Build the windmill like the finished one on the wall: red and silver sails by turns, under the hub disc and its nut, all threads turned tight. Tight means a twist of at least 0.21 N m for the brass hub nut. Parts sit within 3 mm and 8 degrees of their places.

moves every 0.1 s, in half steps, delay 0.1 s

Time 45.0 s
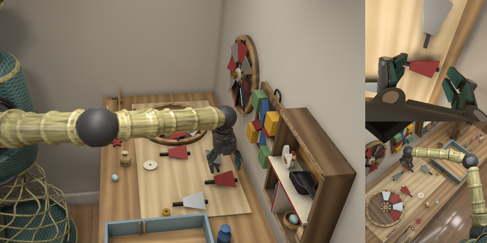C535 R550748529505600500599495514091e447661470

R502520494
R500510500
hold
hold
hold
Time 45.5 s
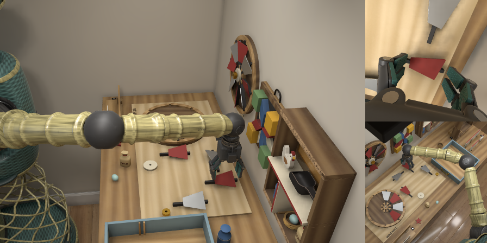C535 R551752527500600500599500515091e449663472

hold
hold
R499498504
hold
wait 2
R496508501
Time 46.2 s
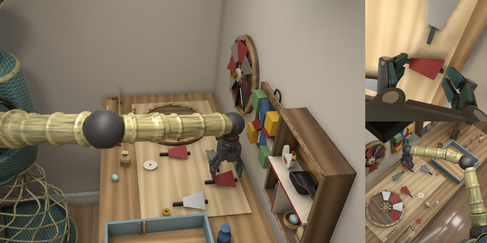C535 R550752528500600500599500515091e449663472

R494516500500502500500
R496520501
R497520501
R497514501
R497508501
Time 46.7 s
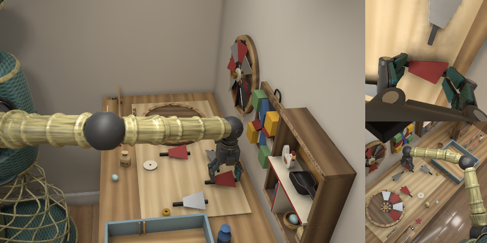C535 R550757528500600500599500514091e449664472

hold
hold
hold
R500498500500500500484
hold
hold
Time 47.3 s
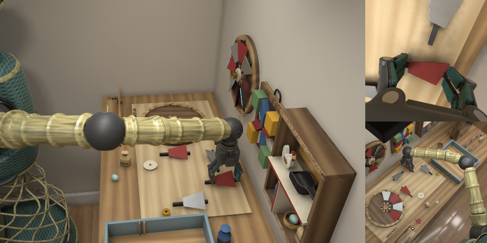C535 R550757527500600500599500514080e449664472

hold
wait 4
R499484502
R499466504501500498500
R496446511499500491500e485476489
R494432523499500483500e477466482
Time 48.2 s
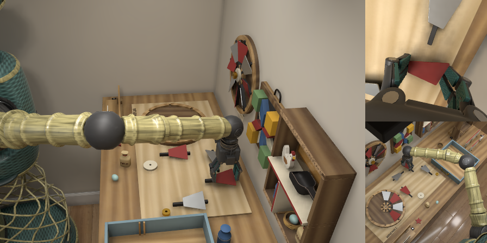C535 R550752528501600500599499514080e448661470

R489432545501500473500e470456482
R484442566503500465500e469452485
R476456591505500466500e475454498
R470470608508498471500e488460517
R469484616506498481500e500468536
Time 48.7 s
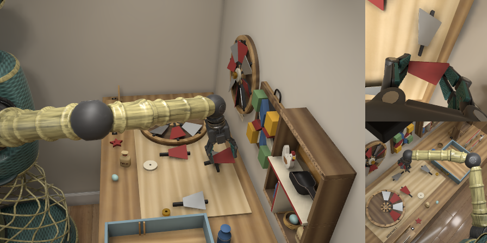C535 R545737546529596502595471514080e441649470

R468490620507500492500e512474553
R466496619507500498500e517480561
R466498619508498501500e521484564
R466498619508498503500e521488568
R466500619508498503500e520490572
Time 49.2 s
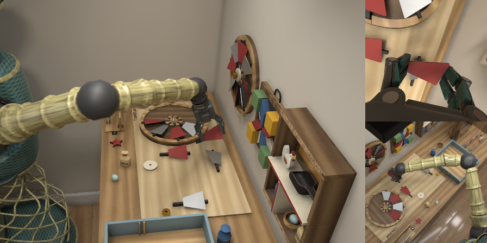C535 R537735578534594508593465512080e446643487

R466504619505498504500e521494577
R466504619504498508500e523500582
R467512616499500516500e527512594
R467518611494500525500e531524603
R472526594490500530500e531534603
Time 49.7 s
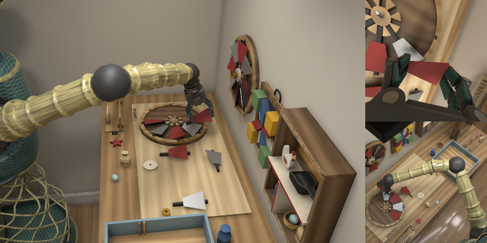C535 R528737611525596510596474513080e453645512

R477530575488500530500e528542598
R483536551489498526500
R490536530492498518500
R496526511495500509500
R497516501
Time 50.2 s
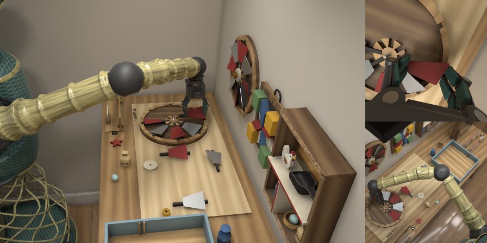C535 R523746627501600500599499515080e459654531

R498508499
hold
hold
hold
hold
hold
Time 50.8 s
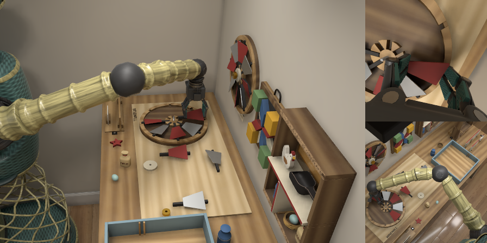C535 R523748627501600500599499515080e459655531

R501500498
hold
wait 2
R498500499
R498504499
R500508500500502500500
